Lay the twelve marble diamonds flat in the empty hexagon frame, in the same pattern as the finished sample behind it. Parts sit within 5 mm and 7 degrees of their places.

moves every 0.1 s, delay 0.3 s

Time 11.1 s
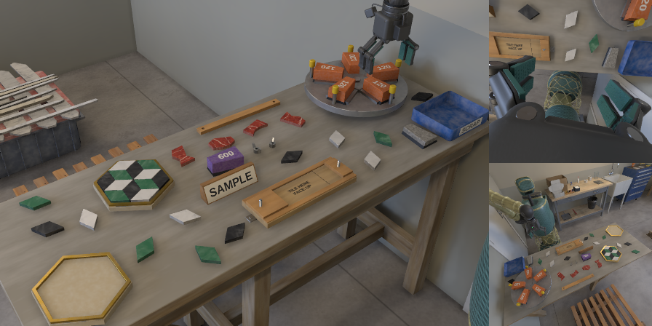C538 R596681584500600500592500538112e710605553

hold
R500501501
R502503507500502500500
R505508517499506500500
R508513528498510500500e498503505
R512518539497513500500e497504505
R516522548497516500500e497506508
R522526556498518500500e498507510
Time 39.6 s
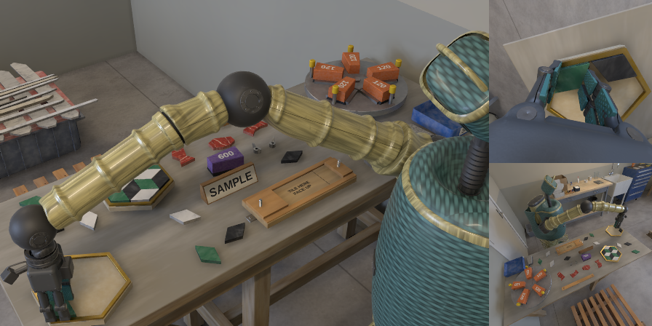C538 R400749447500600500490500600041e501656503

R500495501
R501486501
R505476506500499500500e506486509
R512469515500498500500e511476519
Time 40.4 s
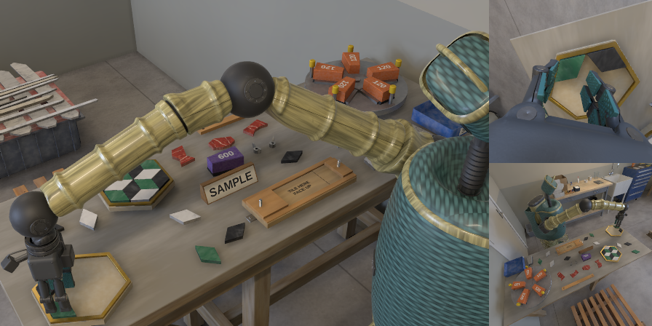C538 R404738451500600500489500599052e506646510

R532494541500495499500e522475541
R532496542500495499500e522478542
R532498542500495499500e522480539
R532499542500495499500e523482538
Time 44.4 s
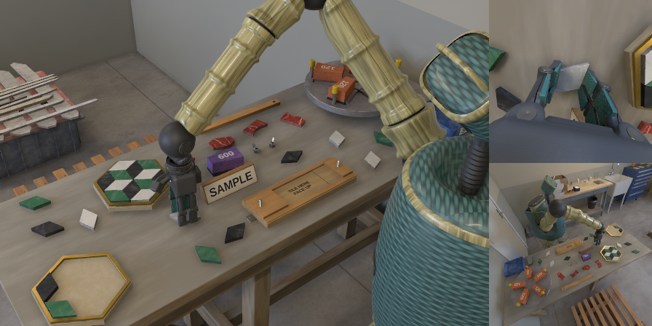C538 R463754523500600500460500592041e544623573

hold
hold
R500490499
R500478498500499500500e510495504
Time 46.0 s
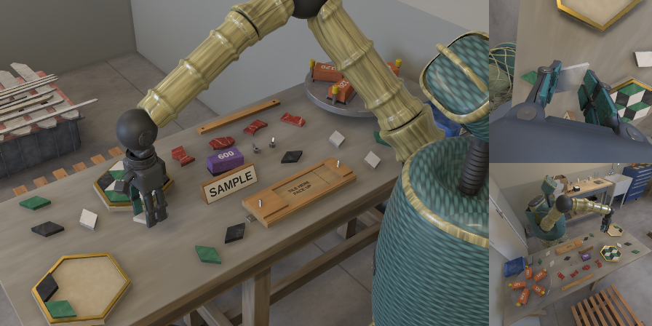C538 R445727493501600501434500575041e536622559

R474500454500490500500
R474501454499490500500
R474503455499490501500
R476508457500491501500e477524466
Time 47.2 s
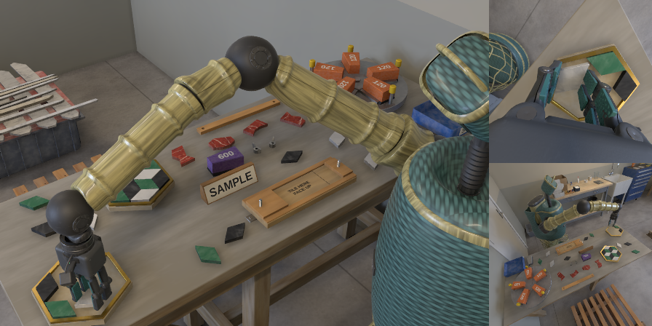C538 R419742449500600500409500542041e506647523

hold
hold
hold
R501499501
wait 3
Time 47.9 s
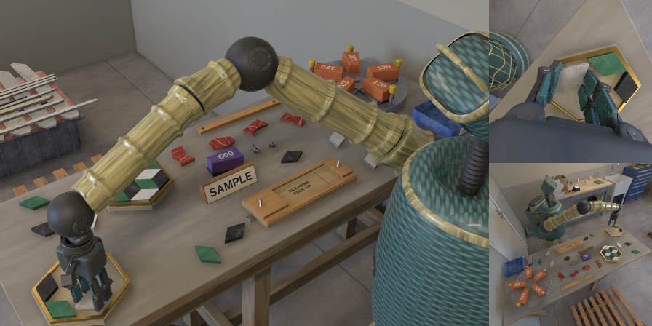C538 R419743449500600500409500542041e506647523

R499506499
R498512498500499500500
R499513498
R500510499
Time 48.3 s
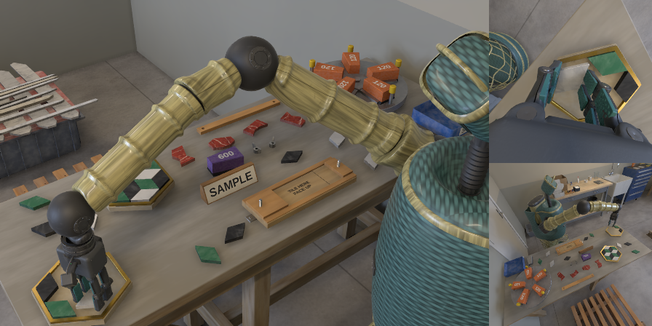C538 R419743449500600500409500542041e506647523

R501506500
R501504499
R501503499
R501502499
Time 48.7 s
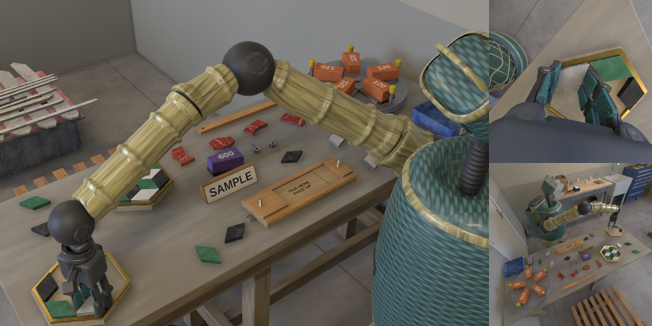C538 R419748449500600500409500541041e504649522

hold
hold
R500501499500500500510
hold
hold
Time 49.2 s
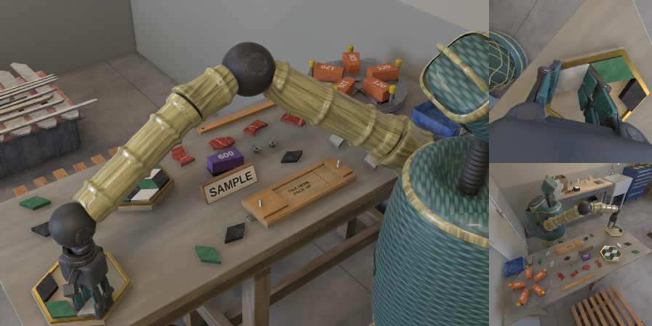C538 R419749449500600500409500541041e504649521

hold
R501495501e500500505
R501487501
R507479506500501500500
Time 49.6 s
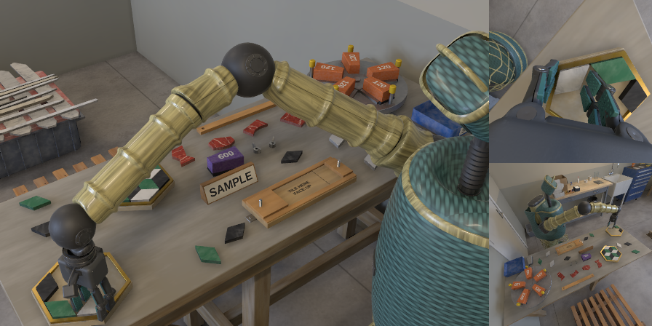C538 R419749448500600501409500541052e504650521

R517474513500504500500
R527475521500507500513
R534482528500509500500
R537490531500510500500e526472532
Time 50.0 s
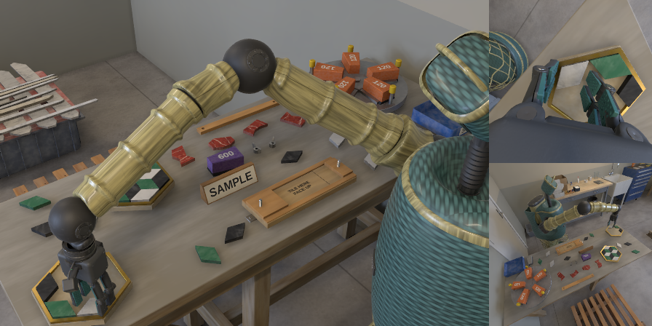C538 R420744449500600500409500542052e506647523

R539495532500510499500
R540498533500509499500
R539499533500509499500
R539499532500510499500
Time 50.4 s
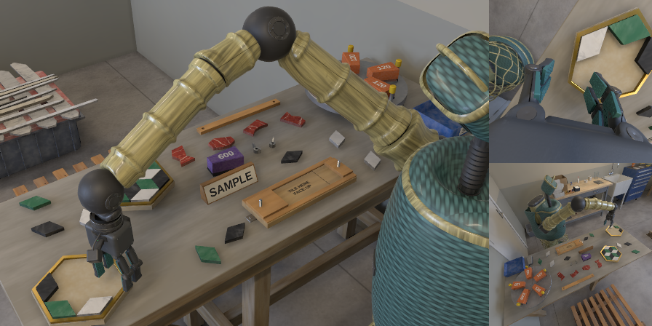C538 R434736460499600500415499553065e517633535

R539500533501510499500e529480526
R540500533501510499500
R540500533500510499500
R540499532500509499500
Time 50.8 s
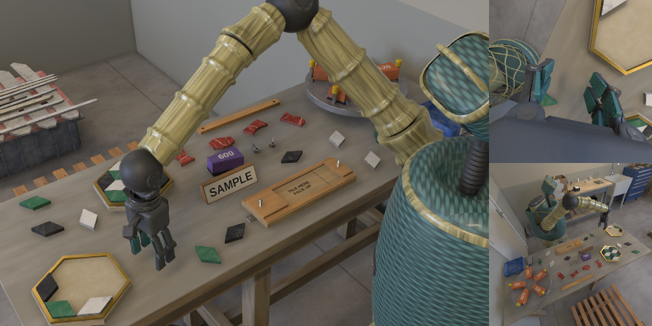C538 R454736476499600500425500566065e533620550

R539499532501509500500
R538500532501510500500e534487522
R539501532500510499500e534490524
R538504532500509499500e532490520
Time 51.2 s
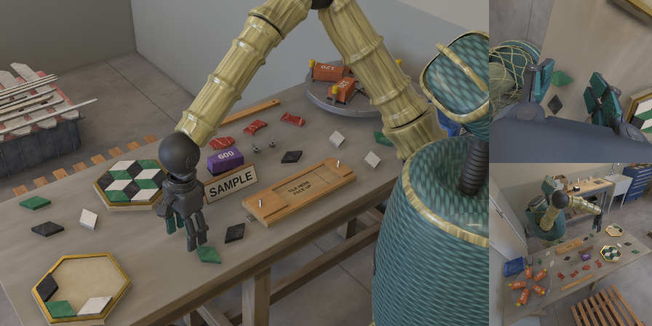C538 R470736488500600499434500575065e544614558

R536509530501509499500e529491515
R528513522501509499500
R516517513501508499500
R507514506500505500500
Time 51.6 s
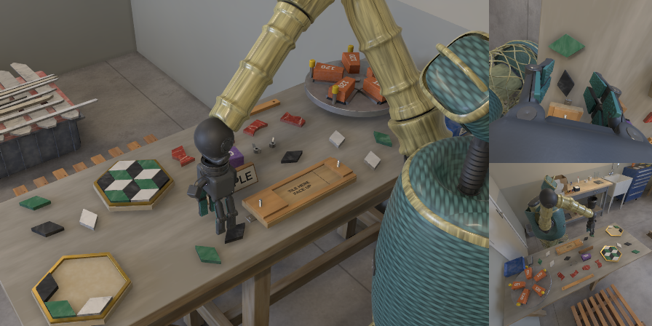C538 R487737502499600499446500584065e560609567

R503508502
hold
hold
hold
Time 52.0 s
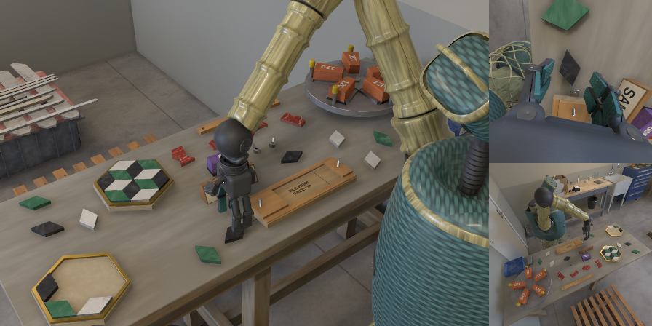C538 R496743509499600500456500590065e565607568

hold
R498510497501504499489
R496520495501507499500
R496522496500505500500
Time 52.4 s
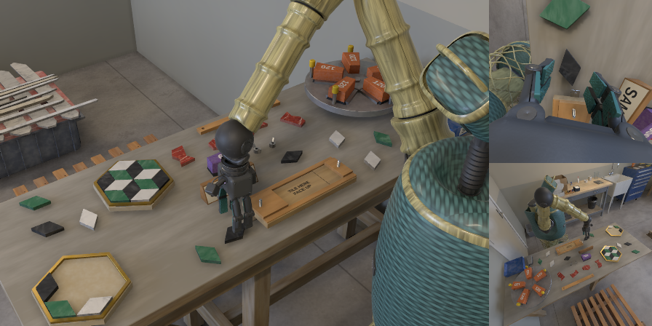C538 R496744509499600500456500590065e565607568

R499518499e487504494
R501511501e491504498
R500506500e495502499
Re498501499
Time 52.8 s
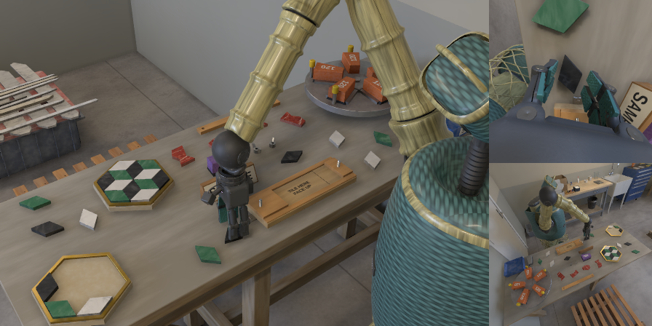C538 R494750508500600500462500592054e559607563

hold
R500500500500500500483
hold
hold
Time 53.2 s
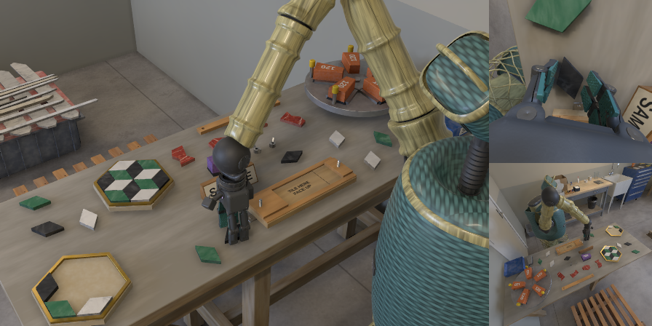C538 R495754508500600500462500592054e556608562

hold
R500498500
R500491500
R500485500
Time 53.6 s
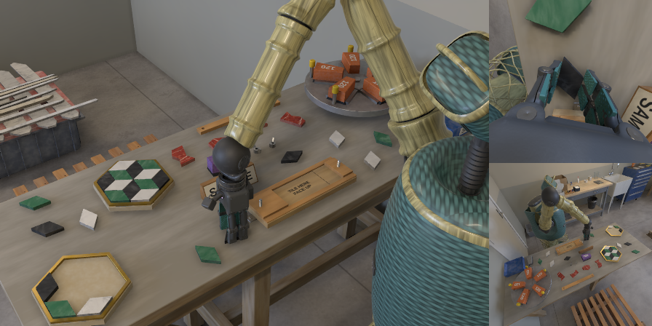C538 R494754508500600500462500592041e556609562

R501488500
hold
hold
hold
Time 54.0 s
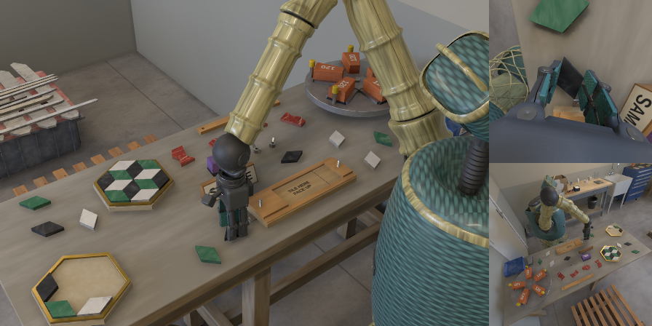C538 R495750508500600500462500592041e559607563

R499490499500497500500
R496480497500494500500
R485474490500491500500e501503509
R473475482500489500500e490507504
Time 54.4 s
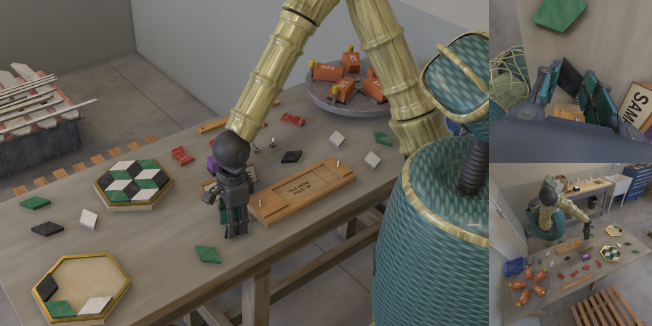C538 R495749508500600500462500592041e559607563

R463480476500488500500e478511495
R458487472500488500500e470513488
R456493470500488500500e464516484
R455497471500488500500
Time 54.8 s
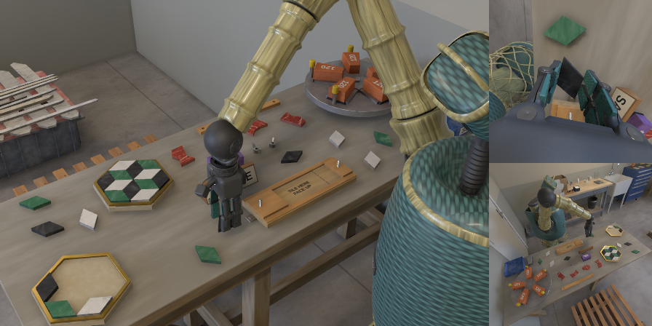C538 R488739504500600500450500587041e560608566

R455499471499488501500
R456500470499488501500
R456501471500488501500
R454501470500488501500e466524479
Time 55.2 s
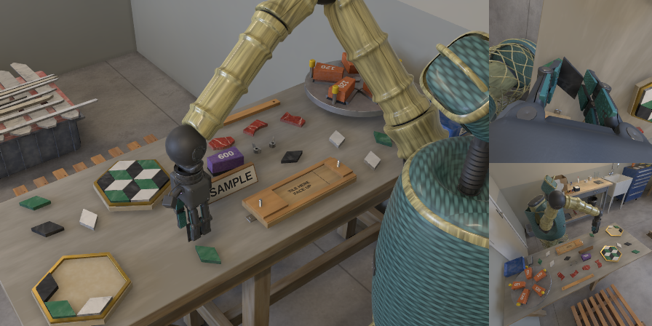C538 R469735492501600501435500576041e545615560

R455501470499488501500
R456502472499488501500
R458506473500488501500
R461511475500488501500
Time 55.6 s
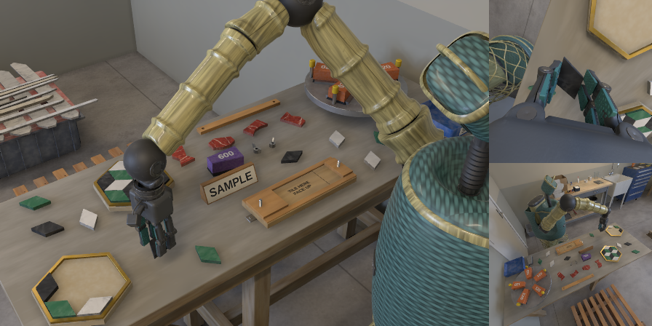C538 R449735479501600501422500563041e529625550

R473516482500490501500
R486518491500493501500e485518493
R495511497500496501500
R499504499
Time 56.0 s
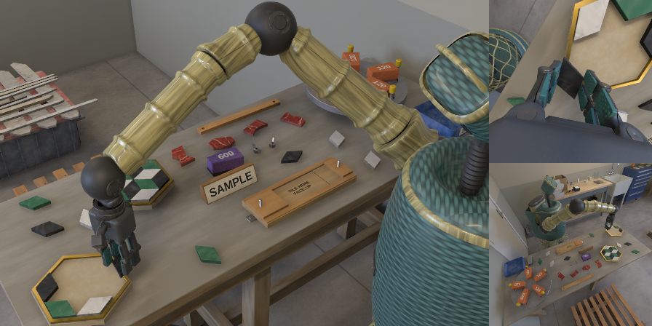C538 R428739467501600500411501546041e513639538

hold
hold
R501504500
R501509499
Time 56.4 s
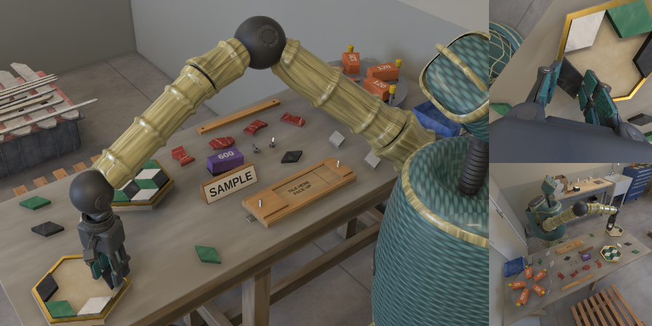C538 R426743465500600500409500541041e511642538

R501511499
R500510499
R501507500
R501505501
